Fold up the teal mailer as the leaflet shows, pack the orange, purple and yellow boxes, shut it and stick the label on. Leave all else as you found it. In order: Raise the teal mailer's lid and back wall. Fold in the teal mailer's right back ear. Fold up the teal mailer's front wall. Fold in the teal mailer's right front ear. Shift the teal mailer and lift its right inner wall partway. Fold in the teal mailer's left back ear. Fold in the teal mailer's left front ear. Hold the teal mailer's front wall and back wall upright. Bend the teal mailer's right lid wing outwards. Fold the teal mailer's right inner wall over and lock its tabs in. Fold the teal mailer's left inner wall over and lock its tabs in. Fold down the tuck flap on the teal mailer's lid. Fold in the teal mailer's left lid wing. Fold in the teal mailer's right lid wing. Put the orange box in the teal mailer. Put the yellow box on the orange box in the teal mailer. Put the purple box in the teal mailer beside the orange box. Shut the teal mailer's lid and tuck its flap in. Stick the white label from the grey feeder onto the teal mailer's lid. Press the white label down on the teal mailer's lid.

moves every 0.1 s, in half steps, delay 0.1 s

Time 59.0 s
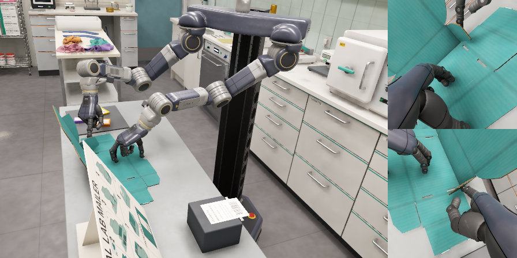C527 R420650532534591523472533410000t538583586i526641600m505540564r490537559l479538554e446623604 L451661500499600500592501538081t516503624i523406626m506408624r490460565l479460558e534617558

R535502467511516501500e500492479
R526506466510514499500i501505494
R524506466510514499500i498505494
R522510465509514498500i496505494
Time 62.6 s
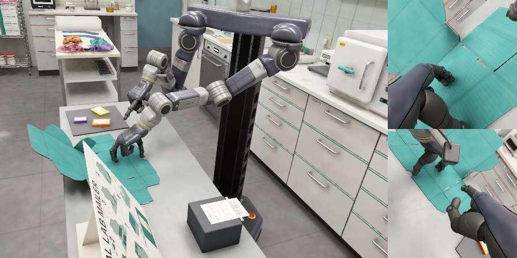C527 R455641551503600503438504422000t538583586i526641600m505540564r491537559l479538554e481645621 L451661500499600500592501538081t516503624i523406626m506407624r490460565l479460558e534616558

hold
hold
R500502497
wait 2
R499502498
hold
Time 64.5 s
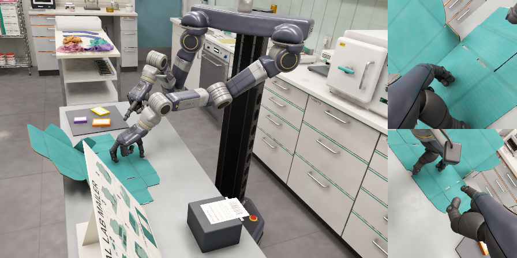C527 R455642551503600504438505422000t538583586i526641600m505540564r491537559l479538554e482644622 L451661500499600499592501538081t515503624i523406626m506408624r490460565l479460558e535618557

R504500489500494500500 L520538496502498496500 B503506486
R502500487500494500500 L523538496502496496500 B503507485
R501500486500494500500 L523538496502494496500 B503507484
R502502487500494500500 L523538493502494496500 B503508483
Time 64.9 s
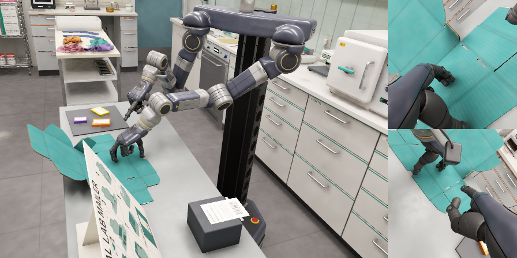C527 R455642551503600504438505421000t538583586i526641600m505540564r491537559l479538554e482644622 L451661500499600499592501538081t515503624i523406626m506407624r490460565l479460558e535619556

R504502486500492500500 L525538492502496496500 B504508482
R504500486502492499500 L526538493502496496500 B504508481
R502500485502492499500 L526538490502494496500 B504509480
R502502485500492500500 L526538490502494496500 B504509480
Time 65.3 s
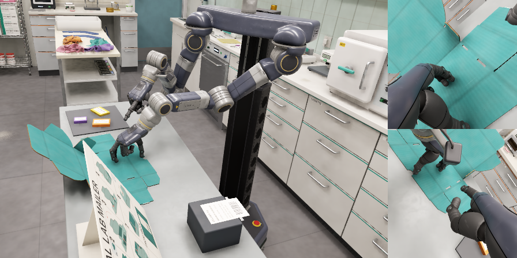C527 R455642551503600504438505421000t538583586i526641600m505540564r491537559l479538554e483643623 L451661500499600499593501538081t515503624i523406626m505407624r490460565l479460558e536621555

R504500483500492500500 L528538489502494496500 B504509479
R504500483500492500500 L528538489502494496500 B504509478
R504502483500492500500 L529538491502492496500 B504510478
R504502483500490500500 L529538491502492496500 B505510477
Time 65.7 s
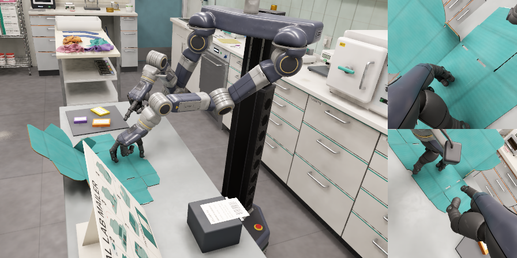C527 R455642551503600504438505422000t538583586i526641600m505540564r491537559l479538554e484642624 L451661500499600500592501538081t515503624i523406626m505407624r490460565l479460558e537622553

R503500482500490500500 L529538488502494496500 B505510477
R503500482500490500500 L529538488502494496500 B505511476
R504500483500490500500 L529538488502492496500 B504511476
R505500482500490500500 L529538488502492496500e517514507 B505511476
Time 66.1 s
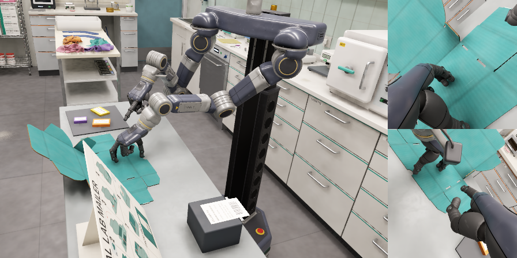C527 R455642551503600505438505421000t538583586i526641600m505540564r491537559l479538554e485641624 L451661500499600500593501538081t515502624i523406625m505407624r490460565l479460558e539624551

R504500480500492500500 L530538489502492496500 B505510476
R503502482499492498500 L529538488502492496500 B505511475
R503502482499490498500 L529538488502494496500 B505511475
R505500482500490500500 L529538488502494496500 B505511476
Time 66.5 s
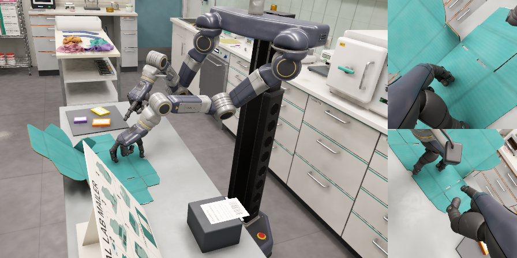C527 R455642551503600504438505422000t538583586i526641600m505540564r491537559l479538554e488639625 L451661500499600500592501538081t515503624i523406625m505407624r490460565l479460558e539626549

R504500480500490500500 L531538486502492496500 B505510476
R503502482500490500500 L531538486502492496500 B505511475
R504502483500490500500 L529538488502492496500 B504511476
R504500483500490500500 L529538488502492496500 B504511476
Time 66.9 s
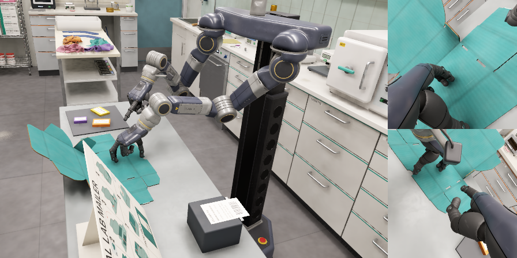C527 R455642551503600504438505422000t538583586i526641600m505540564r491537559l479538554e490638625 L451661500499600500593501538082t515503624i523405625m505407624r490460565l479460558e540628547

R504500483500490500500 L529538488502494496500 B505510476
R504500483500492500500e486494502 L529538488500494497500 B505510477
R503502482500492500500 L528538489500494497500 B504510478
R502500485500492500500 L528538489502492496500 B504510478
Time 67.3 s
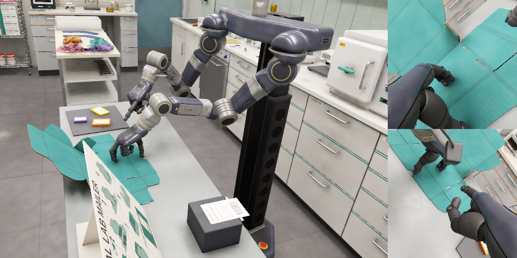C527 R456642551503600504438505422000t538583586i526641600m505540564r491537559l479538554e492637625 L451661500499600500593501538082t514503624i523405625m505407624r490460565l479460558e542630544

R504500483500492500500 L529538488502492496500 B504509478
R504500483500492500500 L528538489500494497500 B504509479
R504500486500492500500 L526538490500496497500e523514502 B504509480
R502500487500492500500 L526538490502494496500 B504509480
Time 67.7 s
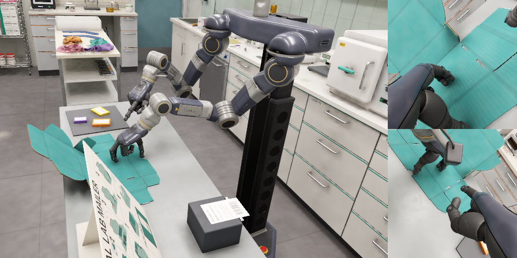C527 R456642551503600504438505422000t538583586i526641600m505540564r491537559l479538554e494636625 L451661500499600500593501538082t514502624i523404625m505406624r490460565l479460558e543631542

R501502486500492500500 L526538490500494497500 B504508481
R501500486500492500500 L525538492500496497500 B504508482
R502500487500492500500 L522538492502496496500 B503508483
R502500487500494500500 L522538492500496497500 B503507484
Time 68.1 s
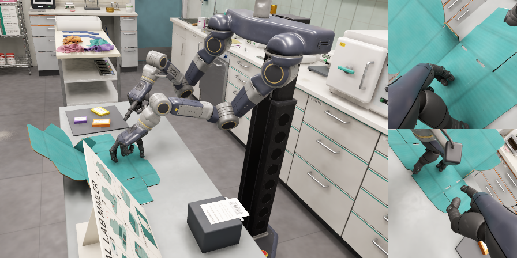C527 R455641551503600505438505422000t538583586i526641600m505540564r491537559l479538554e495635625 L451661500499600500593500538082t514502624i523404625m505406624r490460565l479460558e543632540

R504500489500494500500 L523538493500496497500 B503507485
R502502490500494500500 L520538493502496496500 B503506486
R501502489500496500500 L519538494500496497500 B503506487
R502500490500496500500 L519538494500498497500 B502505488
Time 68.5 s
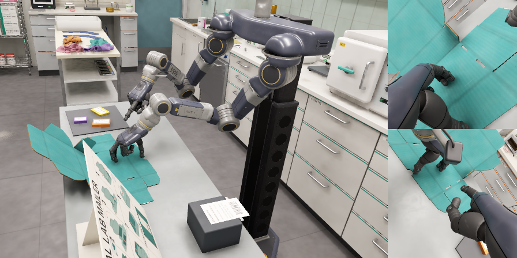C527 R455642551503600505438505422000t538583586i526641600m505540564r491537559l479538554e497635625 L451661500499600500593501538082t514502624i523404625m505406624r490460565l479460558e544633538

R501500492499496498500 L517538495502498496500 B502505489
R501500492500496500500 L517538495500498497500 B502504490
R501502492500496500500 L516538497500498497500 B502504491
R500502494 L514538498 B501503493
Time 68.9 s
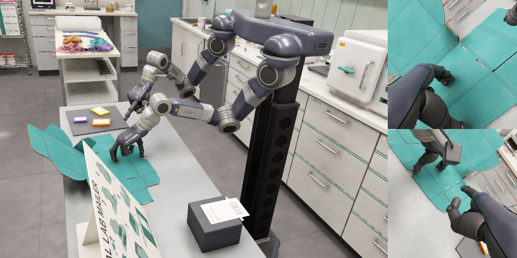C527 R455641551503600504438505422000t538583586i526641600m505540564r490537559l479538554e498634625 L451661500499600500593500538082t514502624i523404625m505406624r490460565l479460558e544634536

R502500496500498500500 L513538499500500497500 B501503494
R502500496 L511538501 B501502495
R499500496500498500500 L511538501500500497500 B501502496
hold
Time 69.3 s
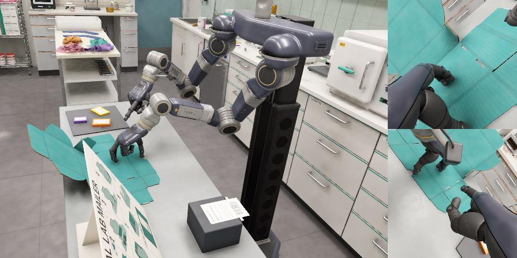C527 R456642551503600504438505422000t538583586i526641600m505540564r491537559l479538554e499634624 L451661500499600500593500537082t514502624i523404625m505406624r490460565l479460558e544635535

B500500499
hold
hold
hold
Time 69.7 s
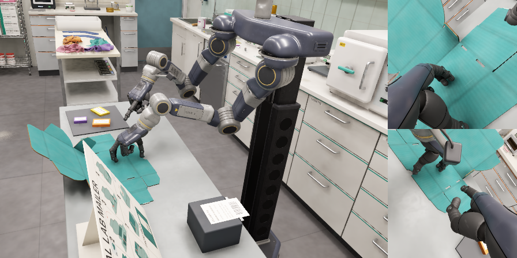C527 R455642551503600504438505422000t538583586i526641600m505540564r491537559l479538554e499634625 L451661500499600500593500538082t514502624i523404625m505406624r490460565l479460558e544635535

R532524482 L498470489498500504500t501498500i500503500m501502501
R566548466 L497436479497502508500t502488501i500508501m501506502
R579556460 L494414468495512518500t502474500i500515501m500514500r500499498l500500498
R578554464 L491414463493522522500t502461495i499520499m500519497r500500497
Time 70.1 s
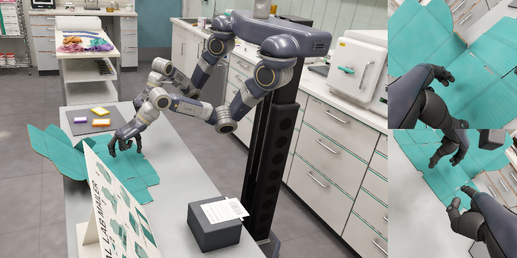C527 R464649547503600504438505422000t538583586i526641600m505540564r491537559l479538554e505638623 L450653497496600499593504536070t515495625i523410626m506410625r490460565l479460558e542634535

R559554470500498500500 L473418454493524525500t500502499i500501499m500504500r500500502l500501502e458482486
R533558477e564518482 L452432449494524524500t499509500i501500499m500500501e442472482
R511558482e552512486 L430456447497518518500t499517501i501496500m500495501r500500502l500500502
R502552487 L414474447499512514500m500499500r500500501
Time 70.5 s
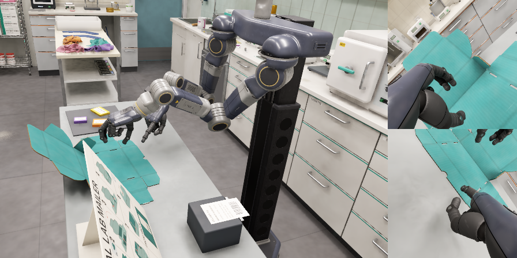C527 R474661540503600504438505421000t538583586i526641600m505540564r491537559l479538554e522645617 L441636487478597496596522519051t515485624i524418625m506419625r490460566l478461560e534630532

R502530493 L410482449498510513500i500499500
R503508497 L413486449498510513500l501500500
R503500500 L414488450498508513500
L418494455498506510500e449454451
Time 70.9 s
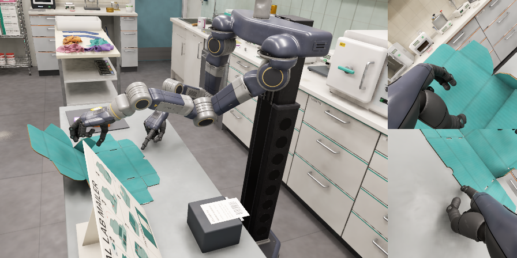C527 R474666539503600504439505421000t538583586i526641600m505540564r491537559l479538554e528646615 L421632475470595497595530510056t515488624i524418625m506418625r490460566l479461559e519621523

L433506463498504507500
L448518471
L460528479
L467536484
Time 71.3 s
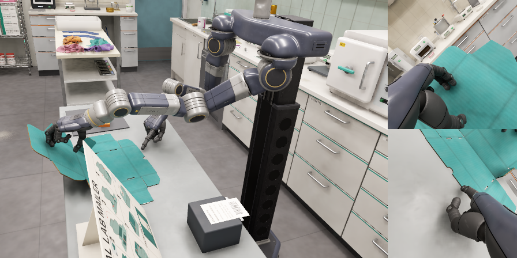C527 R474666539503600504438505421000t538583586i526641600m505540564r490537559l479538554e528646615 L406634467467594497594533508056t515488624i524417625m506418625r490460566l479461559e510613513

L475536487501500502500
L481532490
L483530493
R500502500 L486526493
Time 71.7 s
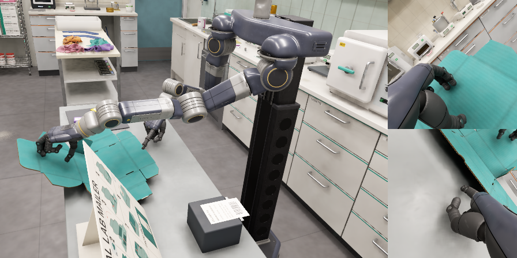C527 R474666539503600504438505421000t538583586i526641600m505540564r491537559l479538554e528646615 L400642464466594497594534508056t515488624i524417625m506418625r490460566l479461559e508610506

R489502491500498500500 L493516495
R480500480500496500500
R473500476500496500500
R470500475500496500500
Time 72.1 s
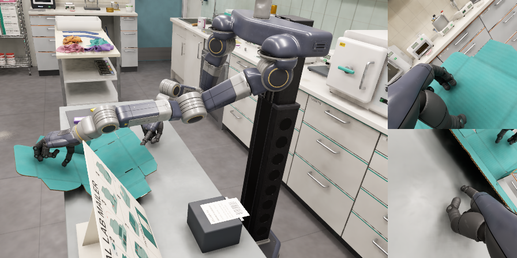C527 R471667536504600505440506420000t538583586i526641600m505540564r491537559l479538554e522645617 L399645463466594497594534508056t515488624i524417625m506418625r490460566l479461559e507609503

R473500476498496501500
R476498476498496501500 L507494502
R485498486 L523472511
L540450521
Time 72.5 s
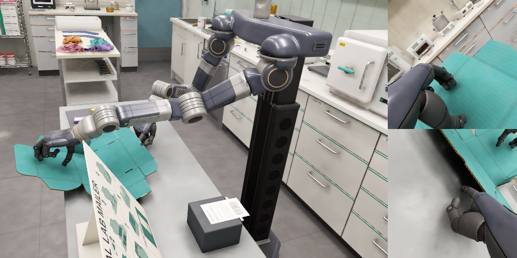C527 R465667531503600505442506418000t538583586i526641600m505540564r490537559l479538554e509641616 L400644464466594497594534508056t515488624i524417625m506418625r490460566l479461559e508610504

L557446532499502498500e517520549
L568454536499506496500e521522548
L566476530498518491500e515518524
R502500499 L558500521497528487500
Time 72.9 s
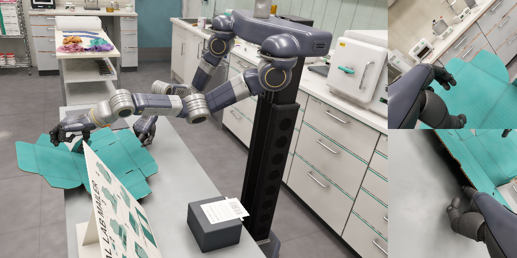C527 R465667531503600504442505418000t538583586i526641600m505540564r491537559l479538554e509641616 L412634470467594497594533504056t515488624i524417625m506418625r490460566l479461559e512615514

L547514515497532484500
L540520510497532484500
L539520508497532484500
L540522510495532486500
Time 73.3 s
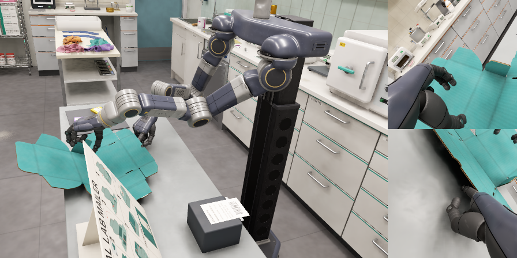C527 R464667531503600504442505418000t538583586i526641600m505540564r490537559l479538554e508641616 L422637474478597501596522481056t515488624i524417625m506418625r490460566l479461559e513617513

L539522508495532486500
L538522510497532484500
L536520508497530484500
L538522510495530486500
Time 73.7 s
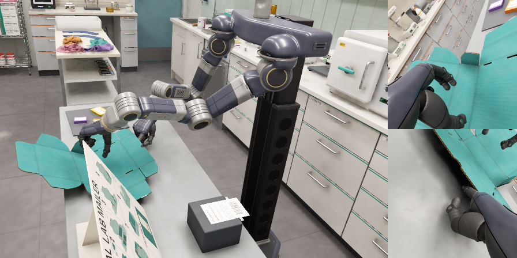C527 R464667531503600504442505418000t538583586i526641600m505540564r491537559l479538554e508641616 L431642476489599502590510457056t515488624i524417625m506418625r490460566l479461559e513618509

L536528511497532487500
L536538511497530487500
L527554506496520490500e505506493
L514564504498512494500
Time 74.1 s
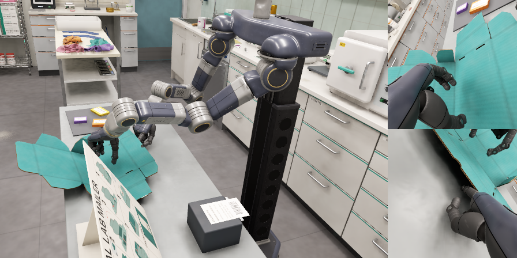C527 R464667531503600504442505418000t538583586i526641600m505540564r491537559l479538554e508641616 L438650478499600499579500438056t515488624i524417625m506418625r490460566l479461559e514619505

L507558502500506497500
L504548502
L504542499
Ri499501498 L506542500
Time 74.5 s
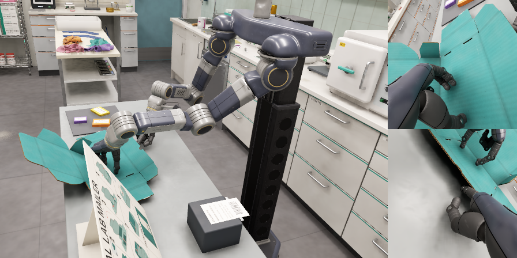C527 R465667531503600505442506418000t538583586i527640601m505540564r490537559l479538554e509641616 L439660479501600499576499435055t516488624i523417625m506418625r490460566l479461559e515621505

Ri499503495 L506534498t499501501
Ri498504494 Lt499501501
Ri499506493 Lm501499501
Ri500505495 Lt498501500i501500501
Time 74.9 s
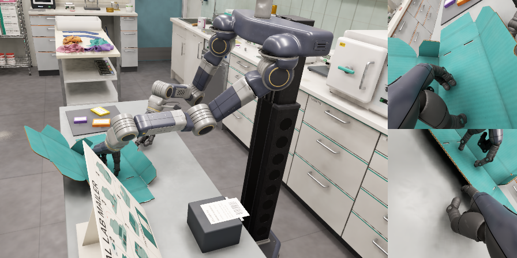C527 R465667531503600504442506418000t538583586i525640600m505540564r491537559l479538554e509641616 L439661479500600499576500435055t516488624i523418625m506419625r490460566l479461559e516621504

Ri500501500 Lt498501500
R497496497i501497504 Lm500498501
R492482507502500499500i501495506 Li500500501
R486466520506500498500 Lt497502500m500498501
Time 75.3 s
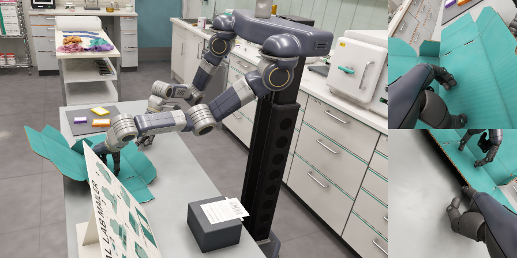C527 R465667531503600505443506418000t538583586i527639602m505540564r490537559l479538554e508641616 L439661479500600500577500436055t516488624i524418625m507418625r490460566l479461559e516621504

R479458516509504495500i499501499
R473454500509508492500i497507493
R467456486511512491500i494506493 Lt496502500
R460462479511514491500i491505494 Lm500497501
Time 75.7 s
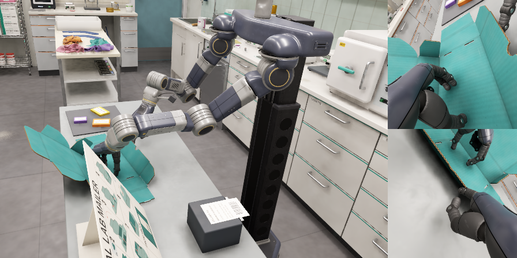C527 R461658534508599511441514421000t538583586i528637604m505540564r491537559l479538554e499636615 L439661479499600500577501436055t516488624i524418626m506419625r490460566l479461559e516621504

R454472474511516491500i490505493
R448484471511516491500i489509490
R450496470511512491500i492512487 Lt495503500
R455508473509508492500i495512487 Li501501500
